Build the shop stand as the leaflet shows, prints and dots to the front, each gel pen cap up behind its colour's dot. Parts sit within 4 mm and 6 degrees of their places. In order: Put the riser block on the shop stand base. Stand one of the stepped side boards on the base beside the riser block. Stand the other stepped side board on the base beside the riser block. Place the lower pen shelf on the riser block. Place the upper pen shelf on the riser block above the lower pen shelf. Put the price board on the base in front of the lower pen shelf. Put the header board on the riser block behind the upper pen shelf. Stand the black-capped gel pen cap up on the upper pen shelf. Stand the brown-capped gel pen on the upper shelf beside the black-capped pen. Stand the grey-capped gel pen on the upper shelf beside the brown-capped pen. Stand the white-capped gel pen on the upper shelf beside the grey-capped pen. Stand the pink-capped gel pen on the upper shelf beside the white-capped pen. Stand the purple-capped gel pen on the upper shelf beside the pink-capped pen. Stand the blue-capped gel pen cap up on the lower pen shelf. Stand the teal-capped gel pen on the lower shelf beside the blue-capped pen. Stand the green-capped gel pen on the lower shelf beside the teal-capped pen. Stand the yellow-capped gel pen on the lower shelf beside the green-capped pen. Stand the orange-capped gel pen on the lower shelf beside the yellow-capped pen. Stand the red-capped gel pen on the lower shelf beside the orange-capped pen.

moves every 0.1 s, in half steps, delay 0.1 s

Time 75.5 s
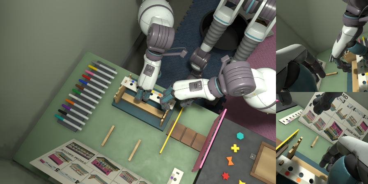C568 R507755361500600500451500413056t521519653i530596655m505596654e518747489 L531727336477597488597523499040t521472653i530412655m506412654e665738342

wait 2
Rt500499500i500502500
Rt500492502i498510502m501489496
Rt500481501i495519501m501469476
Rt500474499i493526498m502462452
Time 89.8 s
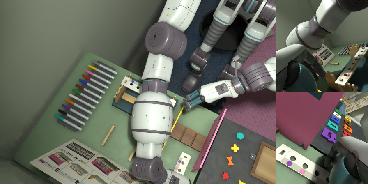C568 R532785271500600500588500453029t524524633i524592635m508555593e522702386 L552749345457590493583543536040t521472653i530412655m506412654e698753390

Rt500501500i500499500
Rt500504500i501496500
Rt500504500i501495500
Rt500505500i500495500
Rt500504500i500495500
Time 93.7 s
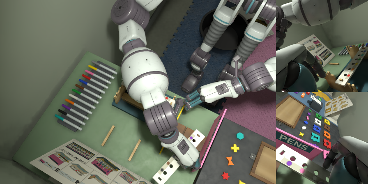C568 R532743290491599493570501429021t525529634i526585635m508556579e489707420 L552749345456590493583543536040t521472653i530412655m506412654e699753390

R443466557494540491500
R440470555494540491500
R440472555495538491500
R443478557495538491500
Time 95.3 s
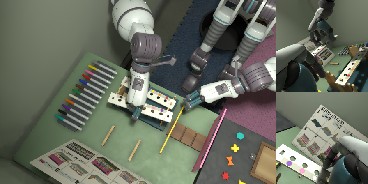C568 R496739337497599488463487408021t525529634i526585635m508556579e481719477 L552749345456590493583543536040t521472653i530412655m506412654e699753390

R494522524502518501500
R497512513
hold
hold
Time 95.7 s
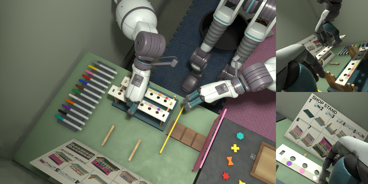C568 R495743342495599489452488413021t525529634i526585635m508556579e483721480 L552749345457590493583543536040t521472653i530412655m506412654e698753390

hold
hold
hold
R501502502
hold
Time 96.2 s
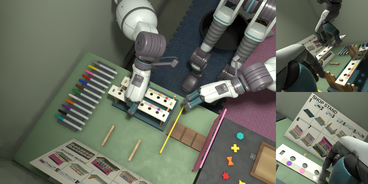C568 R495743342494599490452488413021t525529634i526585635m508556579e483721480 L552749345457590493583543536040t521472653i530412655m506412654e698753390

hold
hold
Rt499505498m500500499
Re520524497
R501498498e544548493
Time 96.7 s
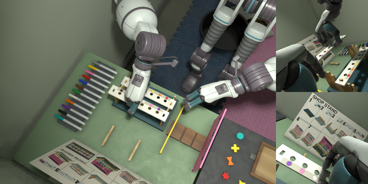C568 R495743343494599490452488413021t524529634i526585635m508556579e483721480 L552749345457590493583543536040t521472653i530412655m506412654e698753390

Re559560488
Re563558487
Re567558486
Re568558484
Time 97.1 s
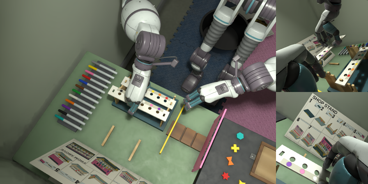C568 R495743342495599490452489413021t524529634i526585635m508556578e493731479 L552749345457590493583543536040t521472653i530412655m506412654e698753390

Re571554479
Re574552476
R499498498e576548474
Re569542473
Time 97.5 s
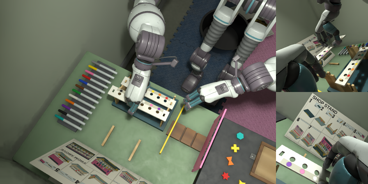C568 R495743342495599490452489413021t524529634i526585635m508556578e508742475 L552749345457590493583543536040t521472653i530412655m506412654e698753390

R500500500
hold
hold
hold
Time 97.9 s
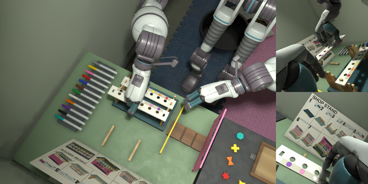C568 R495743342495599490452489413021t524529634i526585635m508556578e516747471 L552749345457590493583543536040t521472653i530412655m506412654e698753390

hold
hold
R506506509
R511512520
R516522531
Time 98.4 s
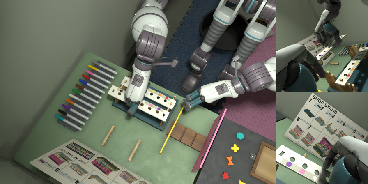C568 R495744343495599490452489413021t524529634i526585635m508556578e517747472 L552749345457590493583543536040t521472653i530412655m506412654e698753390

R520528536
R519534532499500498500
R514534521
R506534513
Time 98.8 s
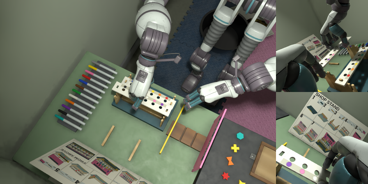C568 R499749349495599490452489413021t524529634i526585635m508556578e520749480 L552749345457590493583543536040t521472653i530412655m506412654e698753390

R504534507
R501522502
hold
R500500500
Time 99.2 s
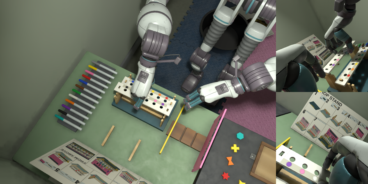C568 R500755351495599490452489413021t524529634i526585635m508556578e523750485 L552749345457590493583543536040t521472653i530412655m506412654e698753390

hold
hold
R501506502499504498500
R501512504499506496500
R501514504
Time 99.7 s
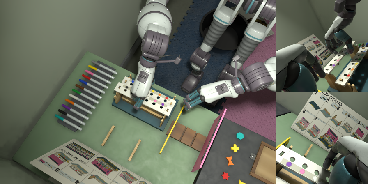C568 R500755351496599490451489413021t524529634i526585635m508556578e523750485 L552749345457590493583543536040t521472653i530412655m506412654e698753390

R499508502
R495506503
R491504506
R489504507
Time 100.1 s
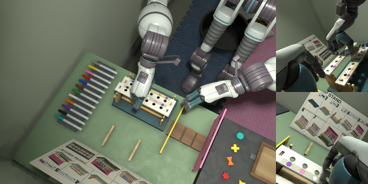C568 R500758352497599490449489415021t524529634i526585635m508556578e524751486 L552749345457590493583543536040t521472653i530412655m506412654e698753390

R489504505
R491504505
R494502502
R499502496
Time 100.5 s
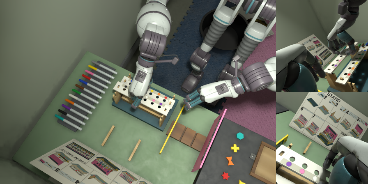C568 R498758353497599490449489414021t525529634i526585635m508556578e524751487 L552749345457590493583543536040t521472653i530412655m506412654e699753390

R502502493
R505504488
R507504488499500498500
R507500494501500498500
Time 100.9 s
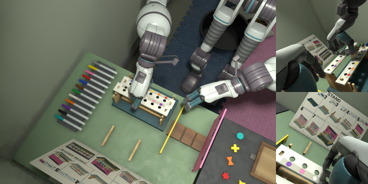C568 R499758352497599490449490415021t524529634i526585635m508556578e524751486 L552749345457590493583543536040t521472653i530412655m506412654e698753390

R504498501505500497500
hold
hold
hold
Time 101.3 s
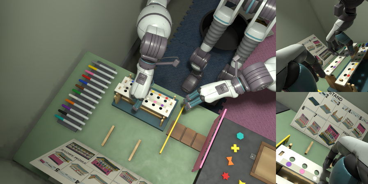C568 R500758351499600492449492414021t524529634i526585635m508556578e524751484 L552749345457590493583543536040t521472653i530412655m506412654e698753390

R500502500504500499500
R500504500505500497500
R500506500509500495500
R500508500511500495500
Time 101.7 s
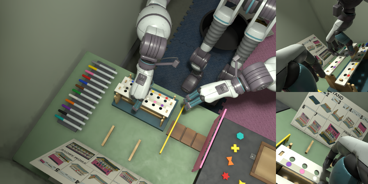C568 R500759351500600494449495414021t524529634i526585635m508556578e523751483 L552749345457590493583543536040t521472653i530412655m506412654e698753390

R499508498509500495500
R499510498
R500508500
R501504502
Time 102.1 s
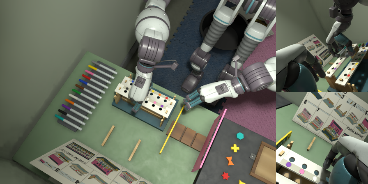C568 R500760351503600499448501414021t524529634i526585635m508556578e522750480 L552749345457590493583543536040t521472653i530412655m506412654e698753390

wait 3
Rt500502499i500497500
Rt500501500i500499500
Rt500499500i500501500
hold
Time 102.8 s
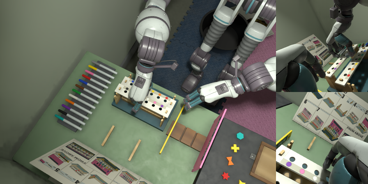C568 R500761352503600499449501414021t524529634i525586635m508556578e522750480 L552749345457590493583543536040t521472653i530412655m506412654e698753390

R500502500t500498500i500502500
Rt500498500i500502500
Rt500495500i499505500m500500501
R500498500i499505500m500499506
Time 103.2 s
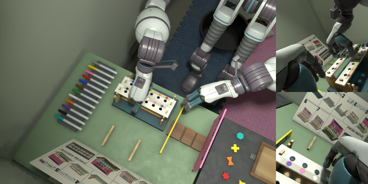C568 R500761352503600499449501414024t524527634i525587635m508556578e522750480 L552749345457590493583543536040t521472653i530412655m506412654e698753390

R500488500m500498509
R500474500m500498509
R500460500m500500507
R499456498m500501505
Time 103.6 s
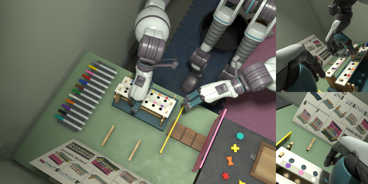C568 R500758352503600499449501414029t524523634i524592635m508553588e522750480 L552749345457590493583543536040t521472653i530412655m506412654e698753390

R499462498
R499476498
R500490500m500500501
hold
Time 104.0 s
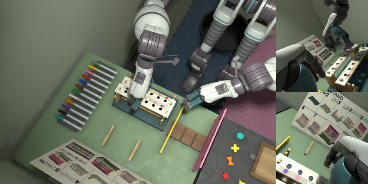C568 R500751351503600499448501414030t524523634i524592635m508554592e520749477 L552749345457590493583543536040t521472653i530412655m506412654e698753390

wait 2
Rt500500501i500501502m500500501
Rt501495509i500509511m499501514
Rt500482518i501523518m498515539
Rt501470516i503529514m498550555
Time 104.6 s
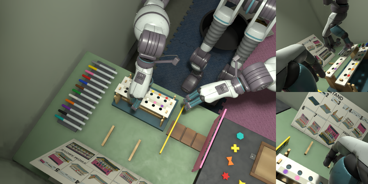C568 R500751351503600499448501414037t525520640i524600644m508554603e519749476 L552749345457590493583543536040t521472653i530412655m506412654e698753390

Rt498471507i506521506m498565543
Rt498484501m500550518
Rt497494499i502505499m500526501
Rt498497499m500514499
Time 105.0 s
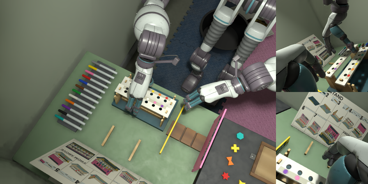C568 R500751351503600499449501414112t523489652i529627654m506617655e519749476 L552749345457590493583543536040t521472653i530412655m506412654e698753390

hold
hold
R511488489503492503500t500507501i500494501m500496500 L512508505507496504500
R524476473508482508500t500511501i500491501m500492500 L524518514517492510500
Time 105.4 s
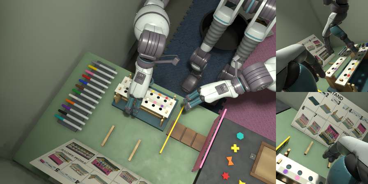C568 R500751351503600499449501414119t521487652i530629653m506630654e519749476 L552749345456590493583543536040t521472653i530412655m506412654e698753390

R537464459511474510500t500513501i500489501m500490500 L539526521524490514500
R543464451513468511500t500511500i500490500m500490500 L545530523529488517500
R544464449513464509500t500511500i500490500m500489500 L548532525531486517500
R542468447512462507500t500511500i500490500m500489500 L546534527533484516500
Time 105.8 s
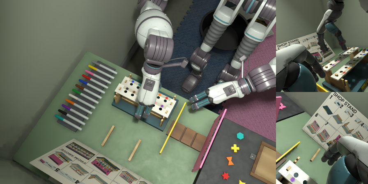C568 R507744343495600507466505406093t521503653i529615655m506617654e514746465 L560754350448585505575543550040t521472653i530412655m506412654e707751400

R537474451512462505500t500511500i500490500m500489500 L546532527533484516500
R535482451511462501500t500511500i500490500m500490500 L545532527535484515500
R531490454510460499500t500511500i500489500m500490500 L544528526535484514500
R527496455507460496500t500510500i500489500m500489500 L544526524536484511500
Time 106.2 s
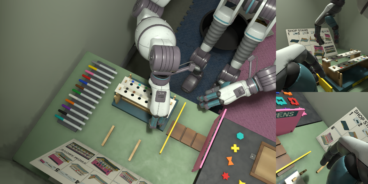C568 R514739333489598513492512401065t521516653i529601655m506603654e509740451 L568760356438576518564536568040t521472653i530412655m506412654e717747414

R524500456507460494500t500509500i500489500m500489500 L542520524536484509500
R520506459506462492500t500508500i500490500m500489500 L537518523537484509500
R517512462506462490500t500508500i500495500m500494500 L533512522537484507500
R514518465505462488500t500501500i501495500m500495500 L532510518538484502500
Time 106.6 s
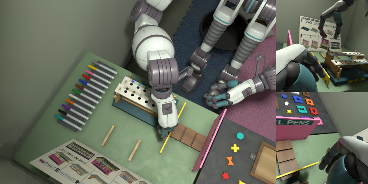C568 R519740326488598515517517403043t521527653i529589655m506591654e506735441 L576763360431567528555523580040t521472653i530412655m506412654e724743427

R514522465505460488500t500502500m500496500 L527502518537486498500
R512524468505462488500t501500500i500498500m500499500 L523498515538488496500
R513524470503462489500t500505499i500497499m500499499 L519492509538488494500
R511524472503462489500t500501500i499500500m500499500 L514486507537490490500e470512527
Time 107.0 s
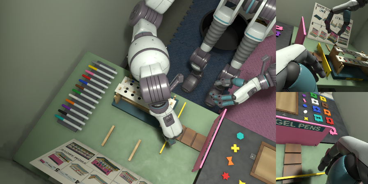C568 R522744318491598517547519414034t522530653i530584655m506586654e506731433 L582764365428557538545497589040t521472653i530412655m506412654e723741437

R513526478501460489500t500501500i500499500m500499500 L507482504532492489500
R515526486499460490500t500503500i500497500m500498500 L502480501528496488500
R518532497496462493500t500499500i501500500m500501500 L500484500520498490500
R519532507491464496500t500499500i500502500m500500501e507510504 L499486498514498492500
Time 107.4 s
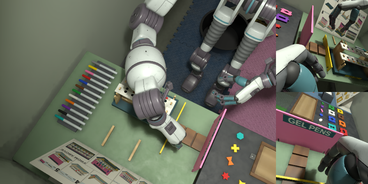C568 R525750314493599515570515431029t522533653i530582654m506584654e506728427 L583760366429553547539474588040t521472653i530412655m506412654e718744440

R517538516489466497500e507518519
R514544523489472499500
R510550520491480498500
R507552513494486500500
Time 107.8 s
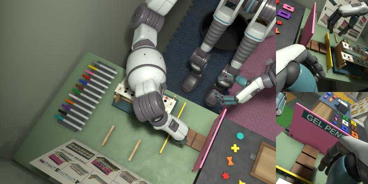C568 R528758317492599507584510447032t521532653i530584654m506584655e507731430 L583759366430552548538469588040t521472653i530412655m506412654e716746438

R504552507498492499500 L500500500
R502544501
R500528500
hold
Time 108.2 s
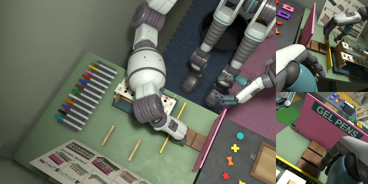C568 R529767318493600504587509451032t521532653i530584654m506584655e509734434 L583759366430553548538470588040t521472653i530412655m506412654e716746438

hold
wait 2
R500508500i500499500m500497499
R500518500498500501500t500504500i500496500m500494499
R500526500i500496500
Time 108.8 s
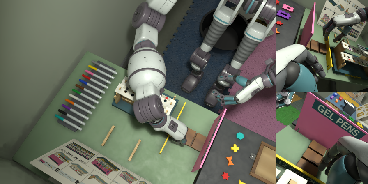C568 R529768318493600504587509451032t521532653i530584654m506584655e509734434 L583759366430553548538470588040t521472653i530412655m506412654e716746438

R499526498i500496500m500495500
R499520498t500503500i500496500m500496500
R502514499i500496500m500496500
R500506500t500503500i500496500m500496500
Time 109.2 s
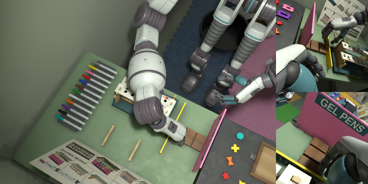C568 R529773318492600504587508451022t522536653i530579654m506577654e510735435 L583759366430553548538470588040t521472653i530412655m506412654e716746438

R500502500t500503500i500495500m500496500
Rt500503500i500495500m500496500
Rt500503500i500495500m500496500
Rt500503500i500495500m500496500
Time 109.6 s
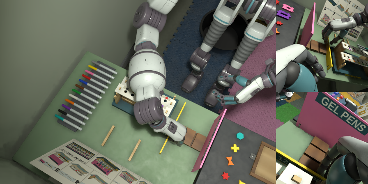C568 R529774318492600504587508451014t522539653i530574655m506572654e510735435 L583759366430553548538470588040t521472653i530412655m506412654e716746438

Rt499504500i500495500m500495500
Rt499504500i500495500m500495500
Rt500504500i500496500m499500500
Rt500503499i500498499m500499499
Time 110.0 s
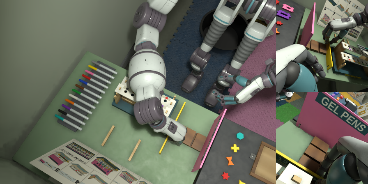C568 R529774318492600503587508451004t521543653i530567655m506567655e510735435 L583759366430553548538470588040t521472653i530412655m506412654e716746438

Rt501506498i500496498m500498498
Rt501510497i500494497m501496498
Rt501509497
Rt501510497i499493497m500496498
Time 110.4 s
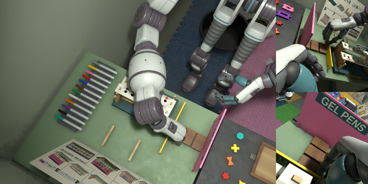C568 R529774318492600504587508451003t522544653i530567655m506567654e510735435 L583759366430553548538470588040t521472653i530412655m506412654e716746438

hold
Rt501509498
R498498501i500493498
hold
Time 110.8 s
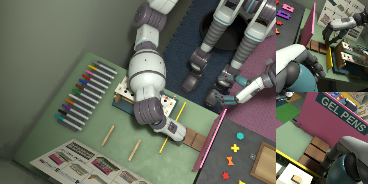C568 R529774318492600503587508451002t521544653i529566654m505567654e510736435 L583759366430553548538470588040t521472653i530412655m506412654e716746438

hold
hold
R500486500
R500472500
